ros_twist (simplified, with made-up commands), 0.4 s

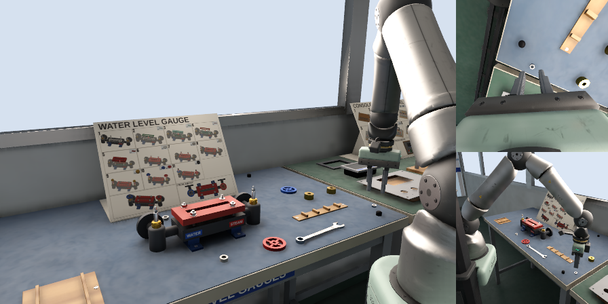R -12 -522 913, 0 0 -100, 93 -38 0, 28. Camera 321 472 1262, 12 -96 -24, -99 -12 0

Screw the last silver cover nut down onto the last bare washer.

twist: {linear: {x: 0.000, y: 0.000, z: -0.083}, angular: {x: 0.00, y: 0.00, z: 0.18}}
gripper: {position: 0.028}
